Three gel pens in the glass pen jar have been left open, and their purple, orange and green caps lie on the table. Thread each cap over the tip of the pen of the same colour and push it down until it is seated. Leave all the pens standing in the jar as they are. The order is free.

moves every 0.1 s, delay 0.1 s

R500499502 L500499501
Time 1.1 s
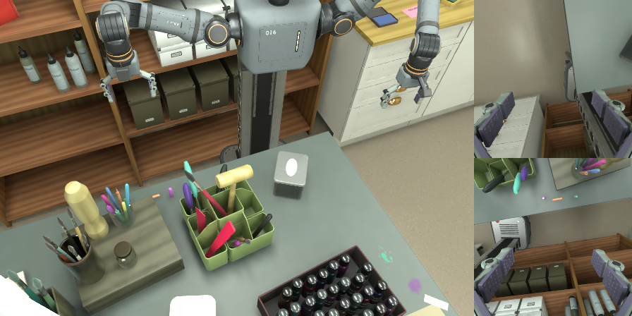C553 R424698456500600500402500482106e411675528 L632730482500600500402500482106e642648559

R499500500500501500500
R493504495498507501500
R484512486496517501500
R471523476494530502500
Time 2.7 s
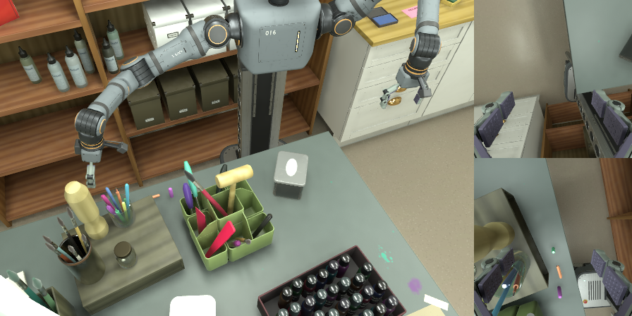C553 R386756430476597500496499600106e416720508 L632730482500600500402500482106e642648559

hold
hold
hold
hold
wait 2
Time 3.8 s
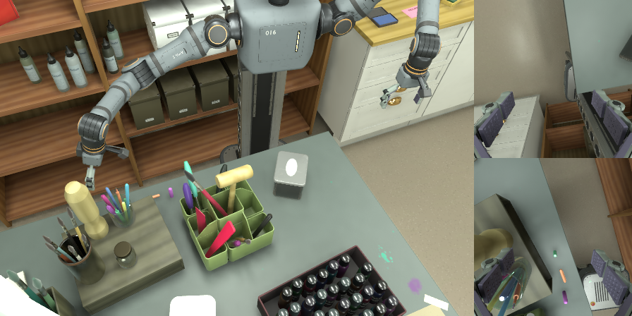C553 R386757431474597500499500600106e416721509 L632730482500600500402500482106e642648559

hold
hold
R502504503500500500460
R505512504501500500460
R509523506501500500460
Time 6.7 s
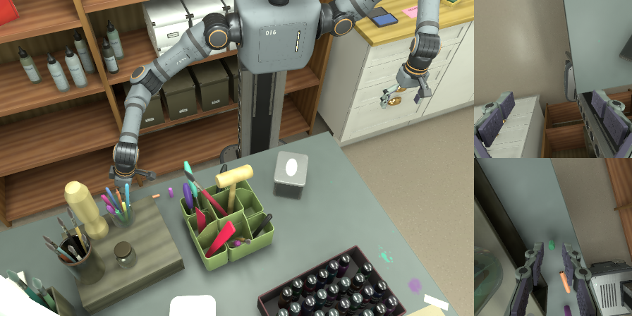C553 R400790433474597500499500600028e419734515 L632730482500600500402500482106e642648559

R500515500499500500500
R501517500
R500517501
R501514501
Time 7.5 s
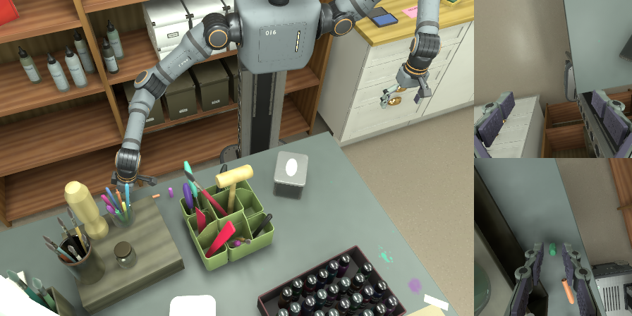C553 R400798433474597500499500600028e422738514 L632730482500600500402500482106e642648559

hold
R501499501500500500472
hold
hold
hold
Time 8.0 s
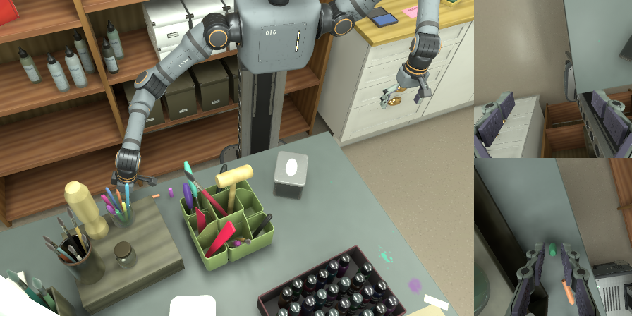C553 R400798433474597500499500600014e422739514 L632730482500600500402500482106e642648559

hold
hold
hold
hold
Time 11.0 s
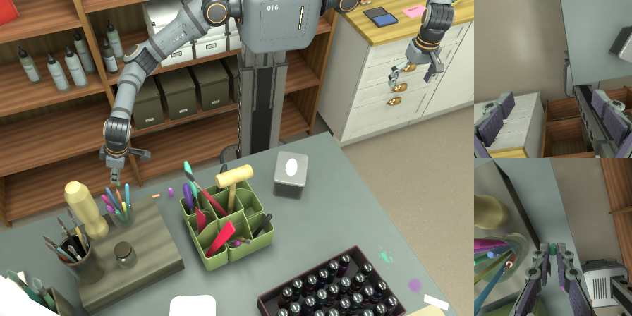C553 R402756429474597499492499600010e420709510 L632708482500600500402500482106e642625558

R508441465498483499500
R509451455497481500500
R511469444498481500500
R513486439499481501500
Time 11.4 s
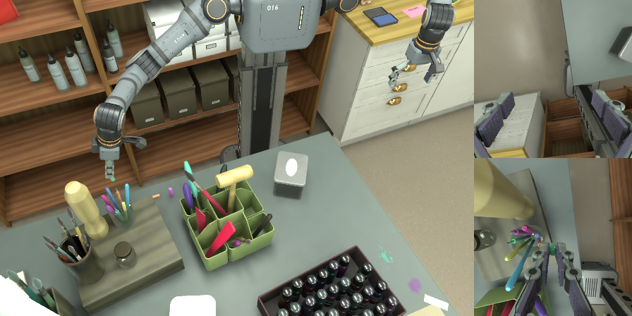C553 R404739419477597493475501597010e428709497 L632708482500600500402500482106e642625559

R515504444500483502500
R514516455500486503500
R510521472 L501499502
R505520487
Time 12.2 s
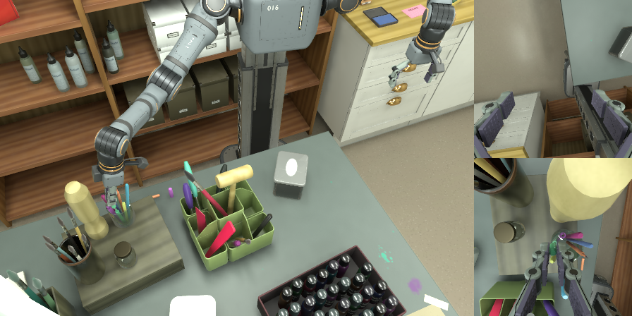C553 R408744400477597489457500590010e443708482 L632707482500600500402500482106e642626559

hold
hold
R501502503499500500500
R500505504498500500500
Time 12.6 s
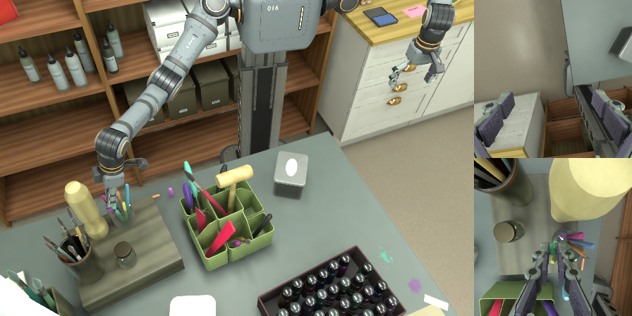C553 R408744399477597489457500590010e443708482 L632708481500600500402500482106e642625559

R500508505497500500500
R499508506
R500508505498500499500
R499507505497500499500
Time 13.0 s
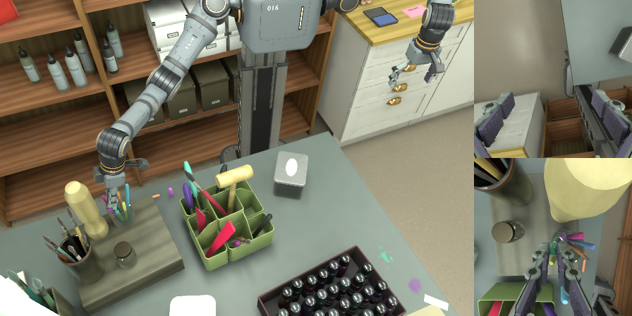C553 R408747400477596487457502590010e441711485 L632708481500600500402500482106e642625559

R499505506491500498500
R498503508487500498500
R499501506494500499500
R501501501505500500500
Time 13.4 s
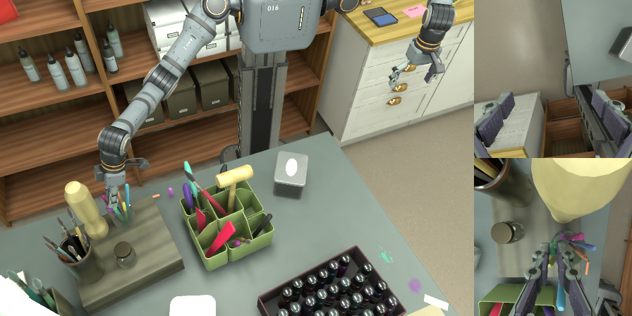C553 R407748402478595479457510590010e435714493 L632708481500600500402500482106e642625559

R502502496513500501500
R503502493516500502500
R504503494516500503500
R503503497515500503500
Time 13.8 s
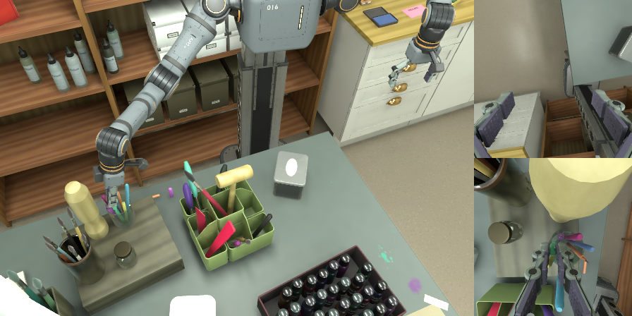C553 R407749401477597489457500590010e443709482 L632708481500600500402500482106e642625558

R502502500511500502500
hold
R501501501503499501500
hold
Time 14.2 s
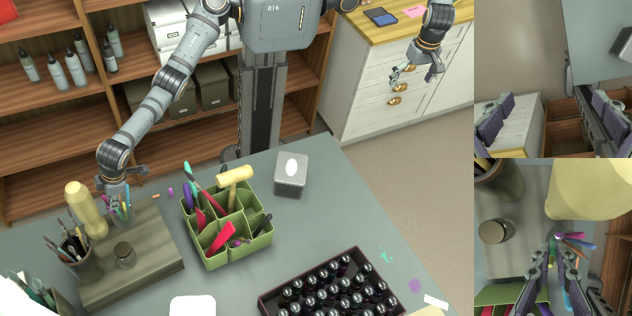C553 R408750400475597500458489590010e448703477 L632708481500600500402500482106e642626559

R501498501
R501498502
hold
hold
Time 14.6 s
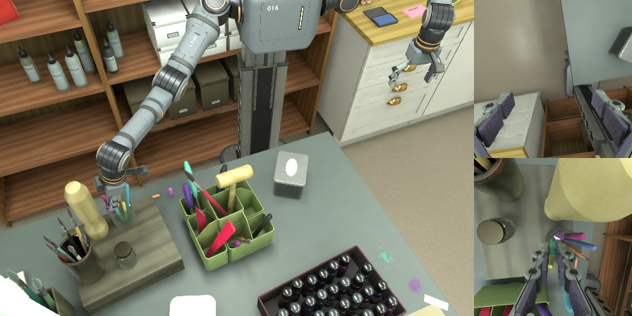C553 R408750399475597501457488589010e448703476 L632708481500600500402500482106e642625559

R499501504498501500500
R499503506497501499500
R499505509495500499500
R499507510495500499500
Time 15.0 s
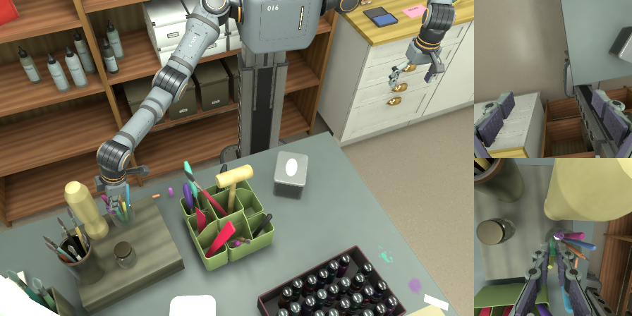C553 R408750400475597499458490590010e446706479 L632708481500600500402500482106e642625559

R499509508
R499511505499500499500
R499512503501500499500
R499515502
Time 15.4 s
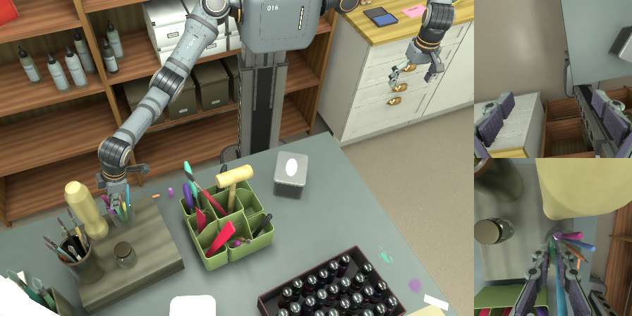C553 R408752402476597495457494590010e444709482 L632707482500600500402500482106e642625559

R498518502503500499500
R497521502
R497522501
hold
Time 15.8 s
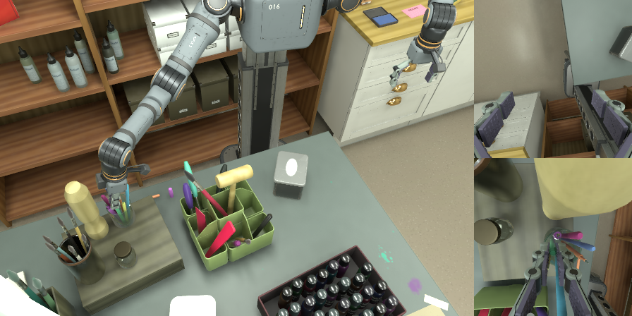C553 R408753402476597496457493590010e445708480 L633708483500600500402500482106e642625558

hold
hold
hold
R499514502502500498500
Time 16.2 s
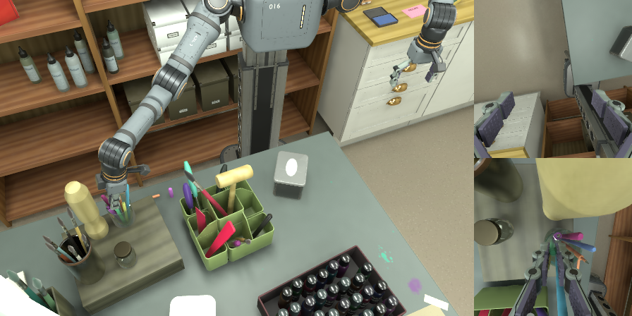C553 R408753402475597496457493590010e446708480 L633708483500600500402500482106e642625558

R499504502500500499500
R501489503499500500500
R503484504498500501500
R503483504
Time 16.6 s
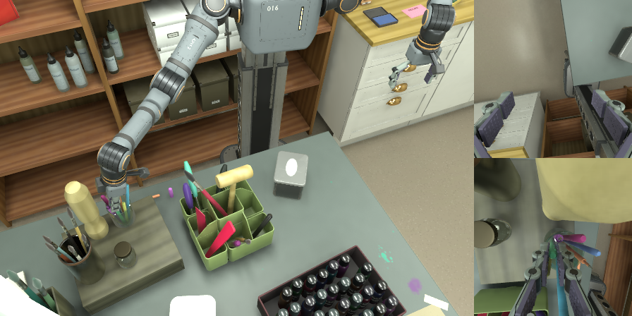C553 R407755402476597497457493590010e444710482 L632708481500600500402500482106e642625559

hold
R501495502499500500500
hold
hold
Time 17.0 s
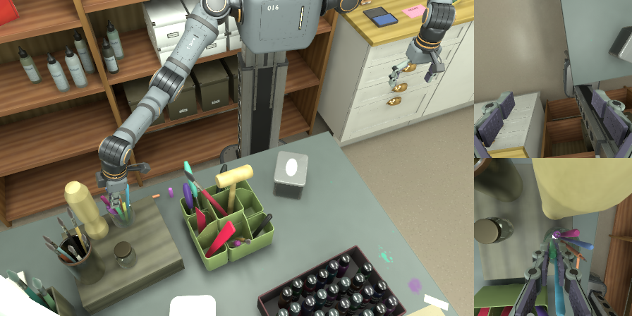C553 R408752402476597495457494590010e444710483 L632707482500600500402500482106e642625559

R500499501
hold
hold
R501503500501501500500
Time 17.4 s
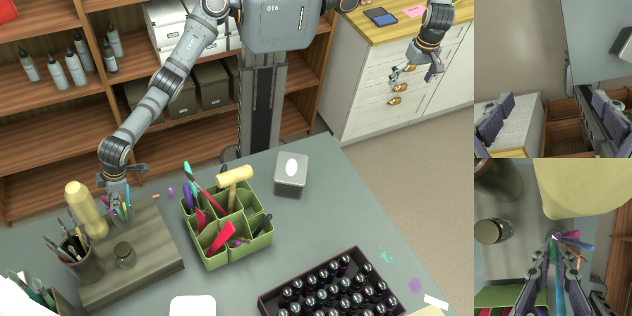C553 R408752402476597495457494590010e443710483 L632707481500600500402500482106e642625559

R501507498502502500500
R501510496504504501500
R501509495505505502500
R502506496505505502500
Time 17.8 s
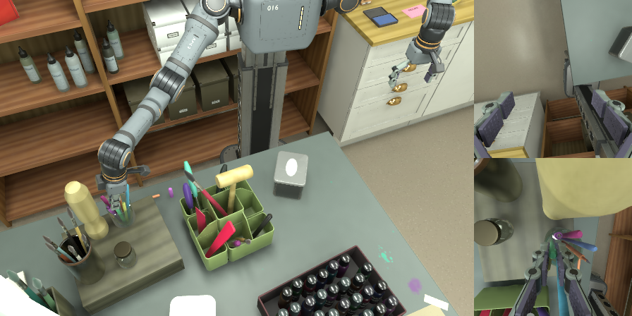C553 R408754401476597498460492591010e447707479 L632707482500600500402500482106e642625559

R503503497504504502500
hold
hold
hold
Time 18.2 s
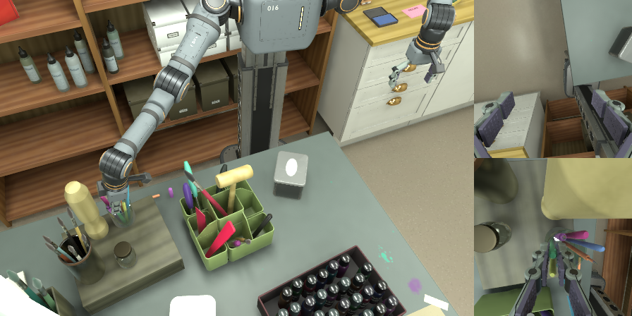C553 R408756400474597503464487592010e450702475 L632708481500600500402500482106e642625559

hold
hold
hold
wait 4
R501499502500500500517
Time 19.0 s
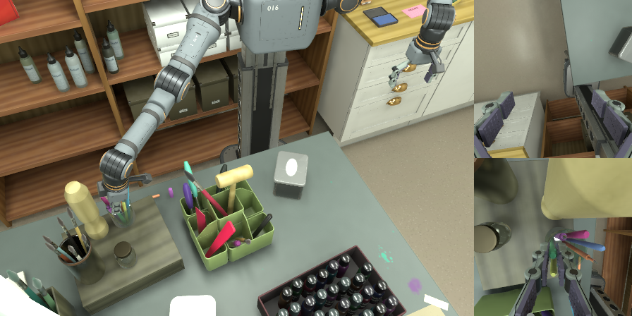C553 R408756400474596503464487592010e450702475 L632708481500600500402500482106e642625559

hold
hold
hold
hold
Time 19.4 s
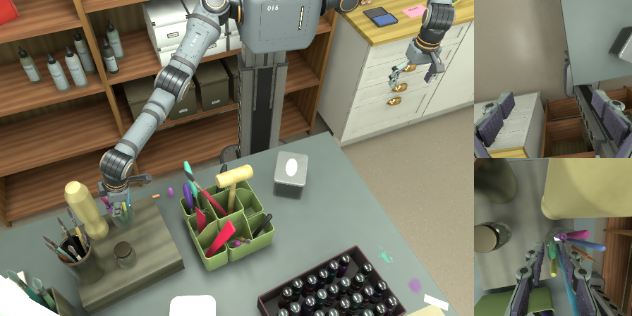C553 R408756400474596504464487592027e450702475 L632708481500600500402500482106e642625559

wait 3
R504491503
R506482503
R506470505500499500500
R503461510499498501500
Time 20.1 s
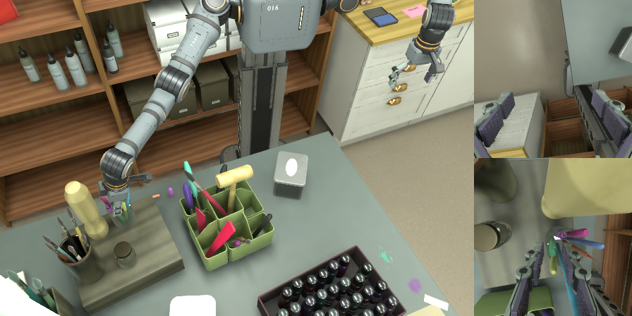C553 R409753400474596503464487592027e450703475 L632708481500600500402500482106e642625559

R491459523497494504500
R481463538496490507500
R482476553496485511500
R492491562497482512500
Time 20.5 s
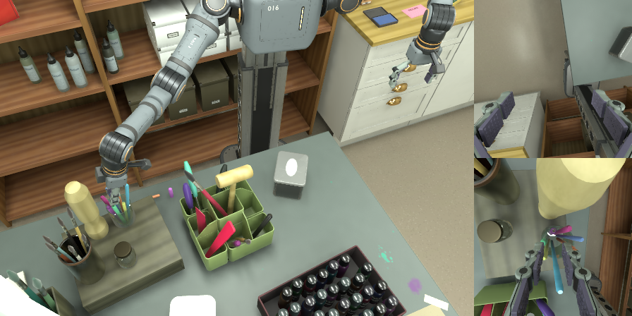C553 R407742406469595498459488590027e439711486 L632708481500600500402500482106e642626559

R509512562499482511500
R521530557501483508500
R527547549502485505500
R526557542502487502500
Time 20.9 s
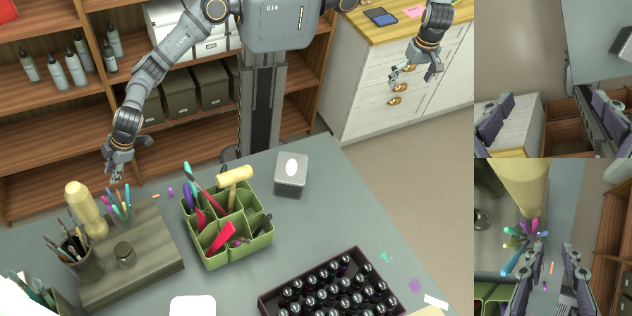C553 R408745424459590489445484582027e421712511 L632707482500600500402500482106e642625559

R523564536501488500500
R520567533499488499500
R522567531497486498500
R527564530495484497500 L500499502
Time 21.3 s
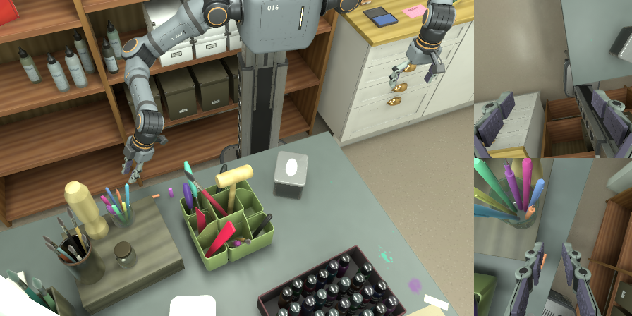C553 R415764434458590484435483574027e415708523 L632708481500600500402500482106e642625558

R538555527493482495500
R549545523491480494500
R557532517489480494500
R557523512489482494500
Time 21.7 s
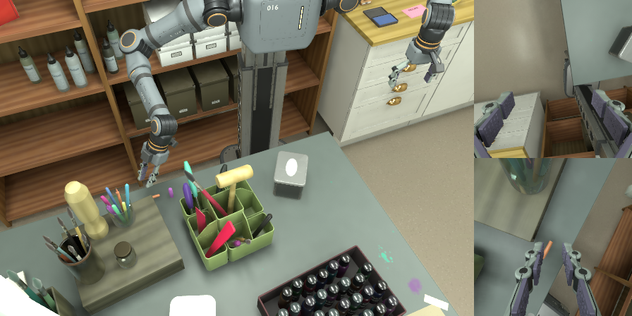C553 R426782442466589470421490561027e414708532 L632708482500600500402500482106e642625558

R544518507491487496500
R528517503494492497500
R514513501
hold
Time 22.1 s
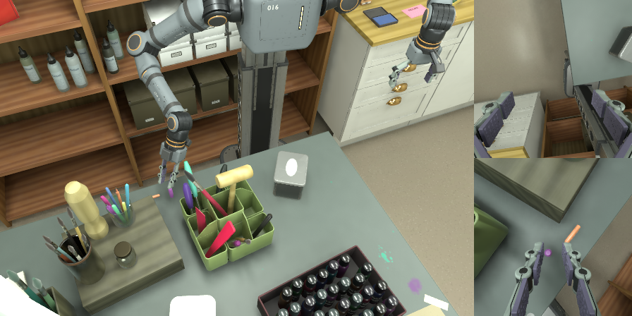C553 R439788444475587458413499550027e419718539 L632708482500600500402500482106e642625558

hold
hold
hold
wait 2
R499499501
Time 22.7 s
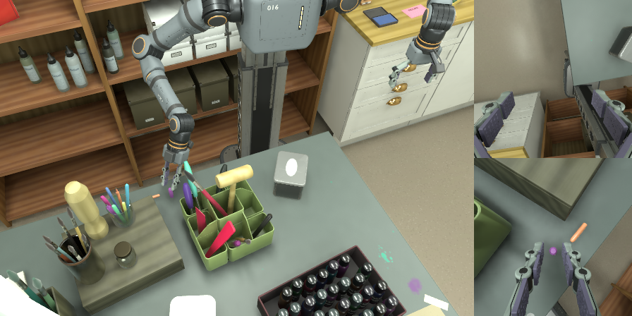C553 R440789444475587457413500549027e420719540 L632708482500600500402500482106e642625558

R499499500
hold
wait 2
R499504501499500500500
R499509501
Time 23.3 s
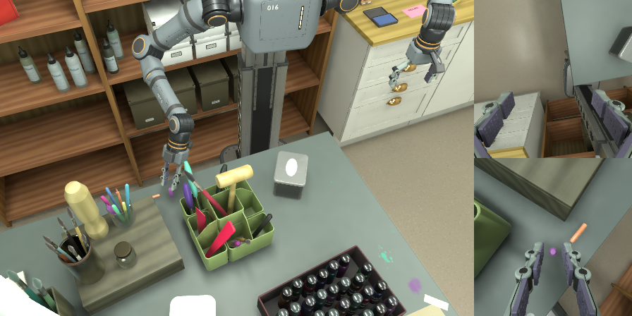C553 R440789444475587457413500549027e420719539 L632708482500600500402500482106e642625558

R499515501
R500517501
R500517501
R500515502
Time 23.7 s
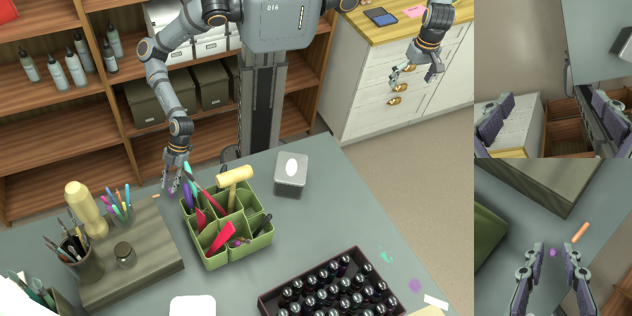C553 R439794444475587456413500549027e424725542 L632708482500600500402500482106e642625558

hold
R500505501
R500501501
hold
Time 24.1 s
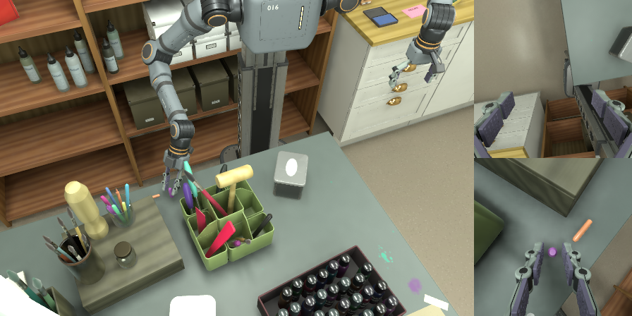C553 R439797444475587456413500549027e426727543 L632708482500600500402500482106e642625558

hold
R500499501500500500473
hold
hold
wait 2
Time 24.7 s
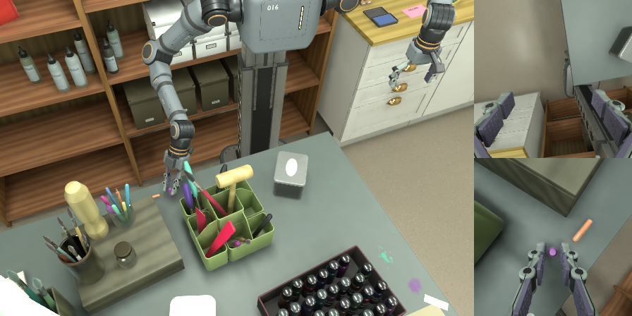C553 R439797444475587456413500549013e426727543 L632708482500600500402500482106e642625558

hold
hold
hold
R500490501
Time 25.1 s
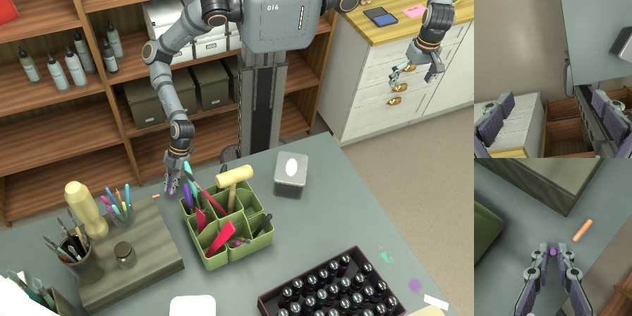C553 R439797444475587456413500549012e426727543 L632708482500600500402500482106e642625558

R497482501500501500500
R482475503500506502500
R465473504501512503500
R452469500501518505500
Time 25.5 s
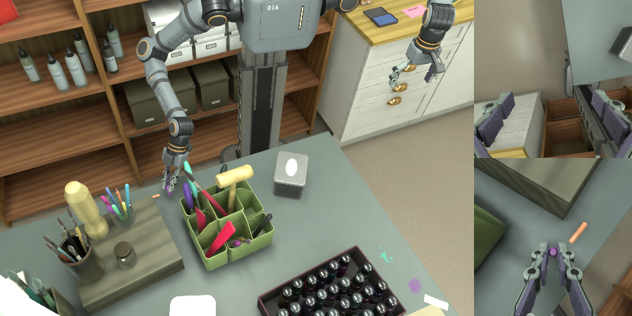C553 R436791444472586458415499553012e420719540 L633708482500600500402500482106e642625558

R448463492500522506500
R455452482499524507500
R465441475498523507500
R477433473498522506500
